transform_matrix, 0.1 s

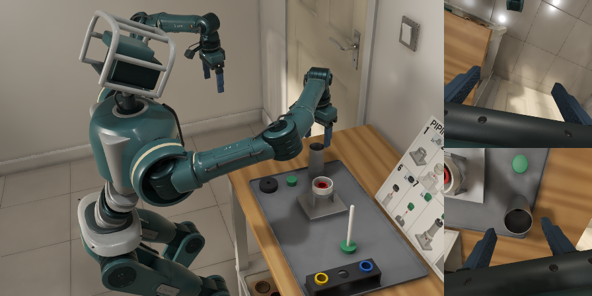R 556 -150 931, 0 -1 -100, -26 96 -1, 69. L 362 206 1024, 0 0 -100, 0 100 0, 110. Base. Camera -156 -1205 1805, 28 77 -58, 91 -40 -8
right matrix: -0.964 -0.265 0.001 0.556 -0.265 0.964 -0.013 -0.150 0.002 -0.012 -1.000 0.931; gripper: 0.069
left matrix: -1.000 0.000 0.000 0.362 0.000 1.000 -0.001 0.206 0.000 -0.001 -1.000 1.024; gripper: 0.110
base: 0.000 0.000 0.000

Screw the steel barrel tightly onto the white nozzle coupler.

right matrix: -0.965 -0.264 -0.001 0.556 -0.264 0.964 -0.013 -0.150 0.004 -0.012 -1.000 0.916
